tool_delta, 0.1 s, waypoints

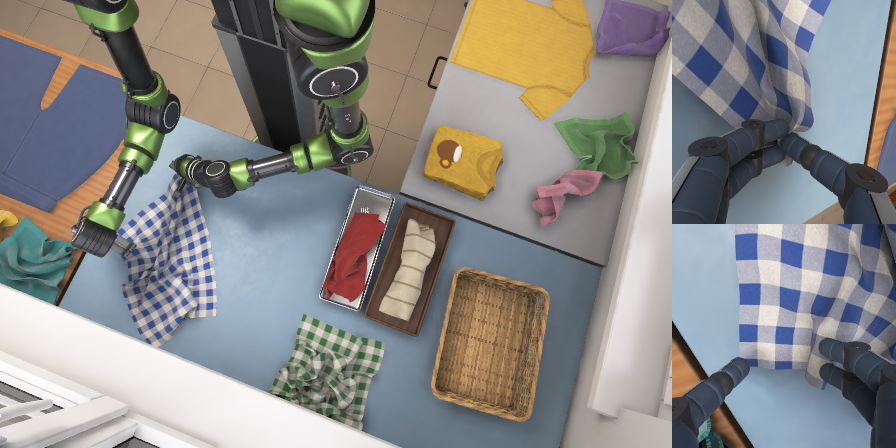R -609 1217 242, 1 100 -1, 81 -1 -59, 57, tips 0 -37 146, 12 36 146, -12 37 147. L -437 1220 438, -44 88 17, -77 -46 44, 0, tips 0 6 142, 12 -5 144, -12 -5 144. Base. Camera 1268, 1 97 23, 100 -1 0

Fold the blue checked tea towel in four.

R498493501501501499491t500505500i500495500m500495500 L500499500501500500500t500487493i500511494m500510495 B500500500
